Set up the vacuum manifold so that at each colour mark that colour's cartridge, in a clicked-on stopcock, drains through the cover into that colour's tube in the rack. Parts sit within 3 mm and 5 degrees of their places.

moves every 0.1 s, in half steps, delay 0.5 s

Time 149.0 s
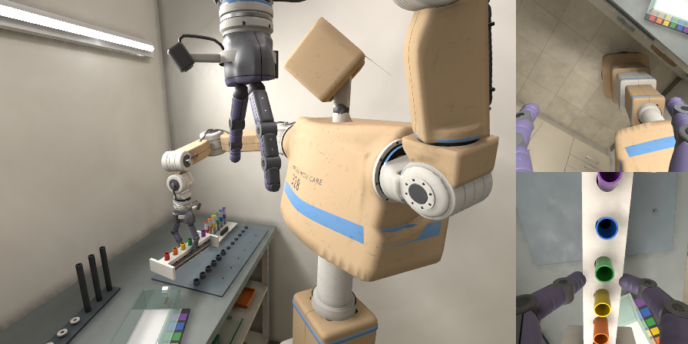C514 R437622469500600500587500451033t500476645i500525646e460537513 L498519337500600500467500594126t500575646i500426647e554462343

R504496499 B500500505
B501499517
B501498531
B502498544
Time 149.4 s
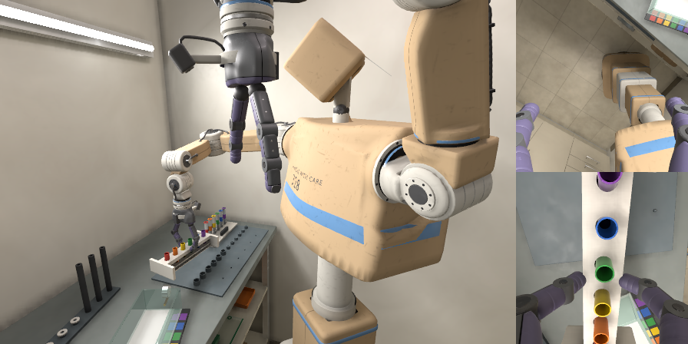C514 R437622469500600500587500451033t500476645i500525646e460537513 L498519337500600500467500594126t500575646i500426647e554462343

B503498555
B503497564
B503496569
B503497571
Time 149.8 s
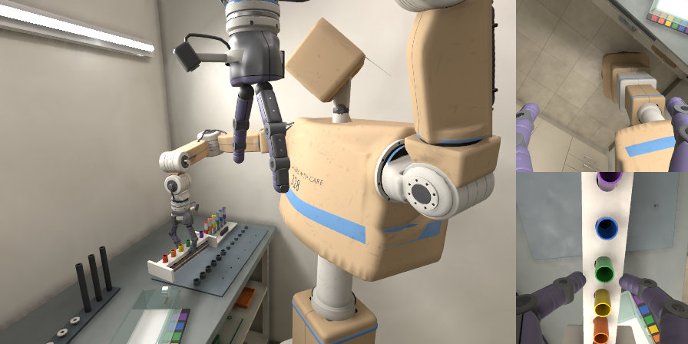C514 R434622463500600500590500455033t500476645i500525646e455537508 L502519335500600500462500593126t500575646i500426647e557462344

B503497571
B503497566
B503497560
B502497550
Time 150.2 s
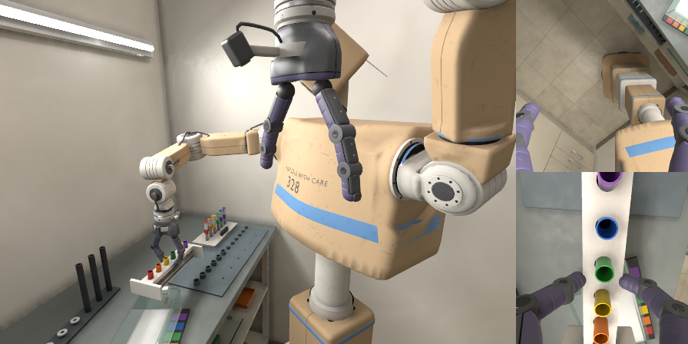C514 R428622444500600500595500470033t500476645i500525646e443537494 L515519328500600500448500585126t500575646i500426647e567462345

B501498537
B501499523
B501500509
hold
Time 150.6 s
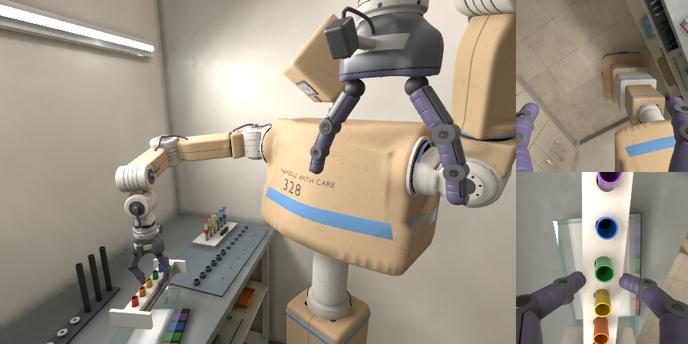C514 R424622417500600500600500491032t500476645i500525646e429537470 L534519322500600500431500573126t500575646i500426647e581462350

hold
L504500501
hold
hold
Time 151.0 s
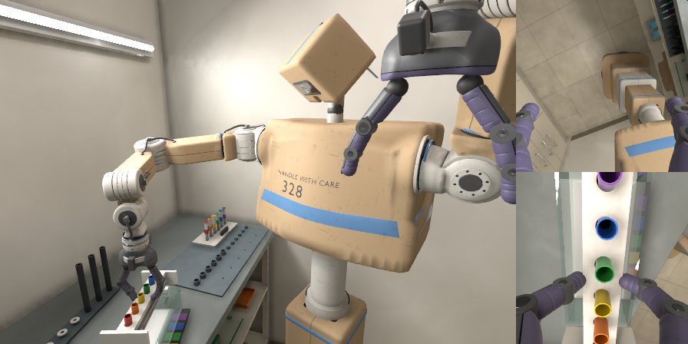C514 R424622405500600500600500501032t500476645i500525646e423537455 L543519321500600500424500566126t500575646i500426647e588462354

R502510498
R499524496500500498500e502504484
R501524496e502496484
R502514498e500494484
R504516501e501498490
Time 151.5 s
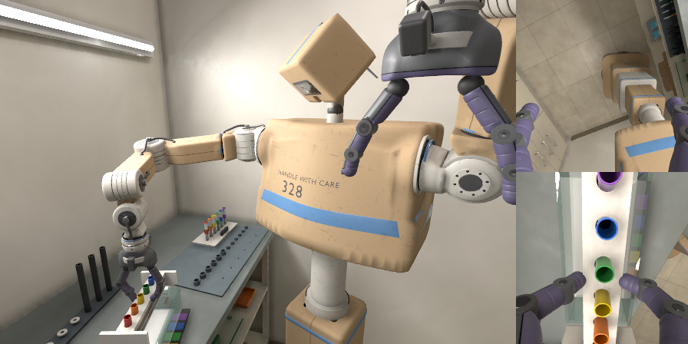C514 R424622405500600500600500501032t500476645i500525646e423537455 L543519321500600500425500566126t500575646i500426647e588462354

R504524503e502508488
R504536503
R502546500
R502548500
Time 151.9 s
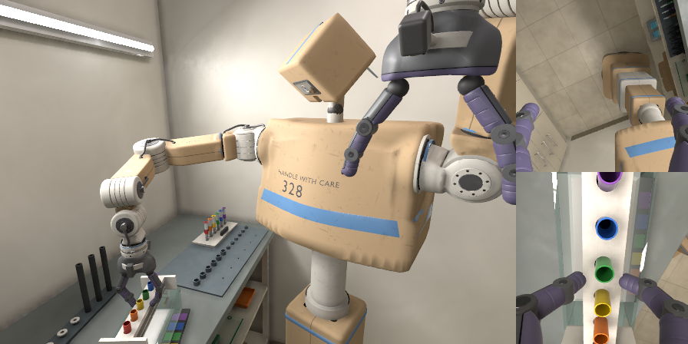C514 R424627404501600501600499501032t500476645i500525646e423537452 L543519321500600500425500566126t500575646i500426647e588462354

R504546501
R504536501
R504526501
R504514501
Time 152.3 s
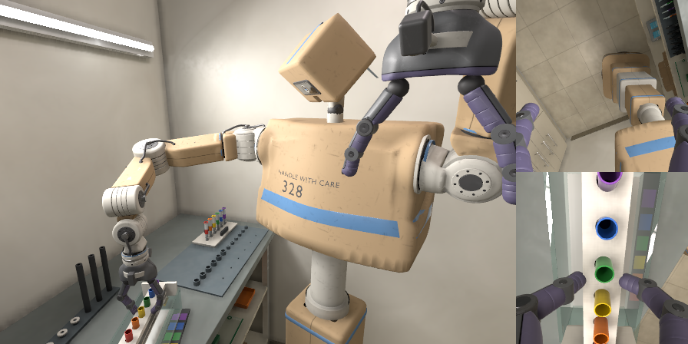C514 R424634404501600501600499500032t500476645i500525646e424540451 L543519321500600500425500566126t500575646i500426647e588462354

R502508502
hold
hold
Rt500528488i500457478
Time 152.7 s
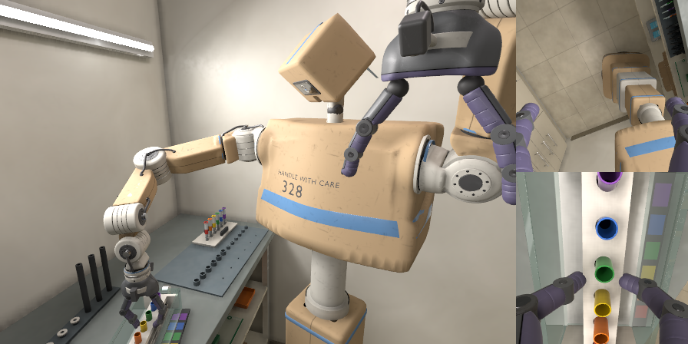C514 R424644404501600501600499501032t500476645i500525646e425546449 L543519321500600500425500566126t500575646i500426647e588462354

R504496501t500510497i500484495
R504492501t500499500i500501500
R504486501t500497500i500503500
R504474501
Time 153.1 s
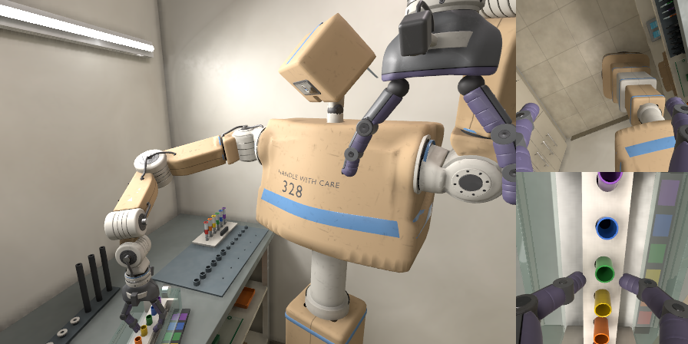C514 R424646404501600500600499501033t500476645i500525646e425547449 L543519321500600500425500566126t500575646i500426647e588462354

R504458501
R504434501t500499500i500502500
R504416503t500493501i500507501
R505412519t500481501i500519501e491444523
R509424540t500471501i500529501e491440537
R514450571502502500500t500473500i500530499e493456562
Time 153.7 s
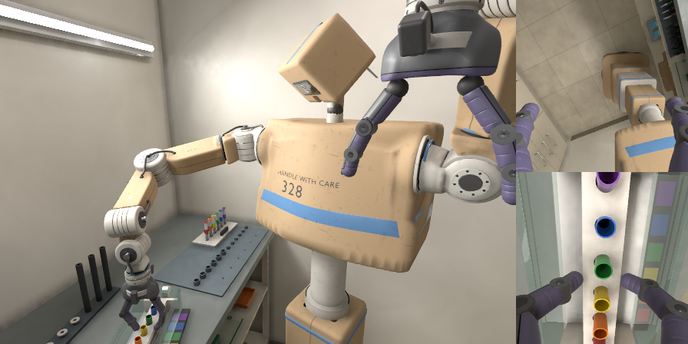C514 R424643405501600500600499501039t500472645i500528646e424544450 L543519321500600500425500566126t500575646i500426647e588462354

R519478596502506500500t500481500i500520499e499482583
R520494604500506498500e505498596
R518498601500506498500
R520498604502506500500
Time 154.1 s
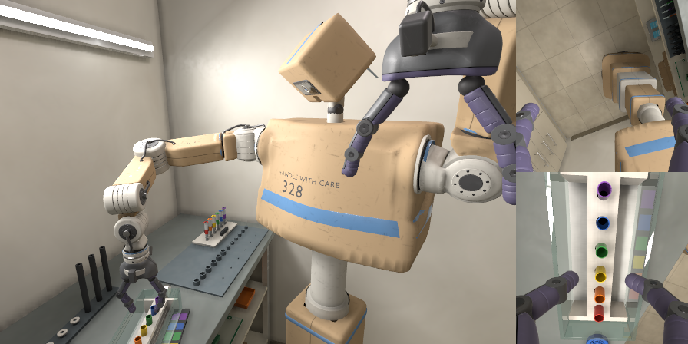C514 R424628406501600500600499501054t500464646i500535647e423536454 L543519321500600500425500566126t500575646i500426647e588462354

R522496604502506500500
R522496602500506500500
R520498604500508500500
R520498602502508500500
